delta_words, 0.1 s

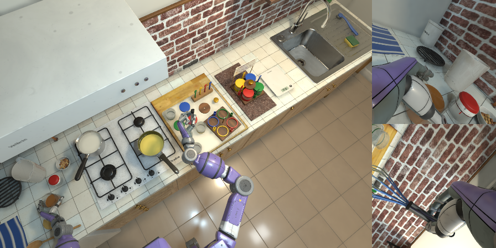R 36 1068 511, 52 -4 85, -85 -1 52, 10, tips 16 33 124, 25 58 126, 7 59 125, -10 43 56. L -761 1362 111, -17 43 89, 98 0 19, 96, tips 15 12 123, 21 -106 124, 4 -106 125, -13 -107 122. Base. Camera 1411, 1 92 40, 100 -1 0

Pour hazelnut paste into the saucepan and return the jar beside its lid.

R right 0 close 10t503522492i497487495m499490496r500499500 L away 1 tipaway 0i500500500 B500500500
